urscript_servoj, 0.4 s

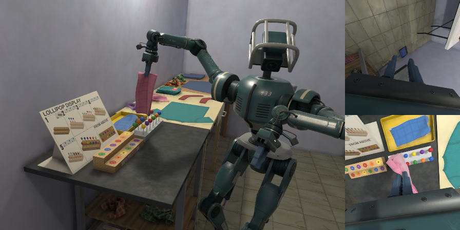R joints 16 129 -12 87 -59 93 50, 319 -563 368, 7 -13 -99, -87 -50 0, 3. L joints 95 65 -89 141 62 -83 -12, 409 217 182, 57 0 -82, 82 1 57, 28. Torso joints 353. Base. Camera 1264 635 659, -66 -68 -33, -73 68 7
servoj([0.2791, 2.2567, -0.2094, 1.5237, -1.0277, 1.6199, 0.8709]) # right
rq_move(247) # right
servoj([1.6637, 1.1414, -1.5616, 2.4599, 1.0753, -1.4502, -0.2156]) # left
rq_move(190) # left
set_torso([0.353])
set_base([0.000, 0.000, 0.0000])

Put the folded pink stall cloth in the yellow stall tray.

servoj([0.0037, 2.2313, -0.0751, 1.2393, -1.0189, 1.6093, 0.7344]) # right
rq_move(243) # right
set_base([0.000, 0.000, 0.0001])
